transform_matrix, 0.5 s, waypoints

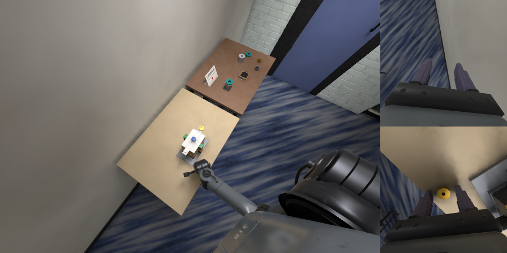R 266 -171 18, 0 1 -100, 98 -20 0, 54. L 305 766 418, 3 65 -76, 100 -4 0, 54. Base. Head -41 65. Camera 206 -39 1019, 32 -27 -91, -65 -76 0
right matrix: 0.197 0.980 -0.003 0.266 0.980 -0.197 0.005 -0.171 0.005 -0.004 -1.000 0.018; gripper: 0.054
left matrix: 0.031 0.999 0.027 0.305 0.758 -0.041 0.651 0.766 0.652 0.000 -0.758 0.418; gripper: 0.054
base: 0.000 0.000 0.000
head: -0.713 1.139

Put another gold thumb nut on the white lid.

right gripper: 0.000
left matrix: 0.033 0.999 0.026 0.304 0.758 -0.042 0.651 0.766 0.651 -0.001 -0.759 0.418
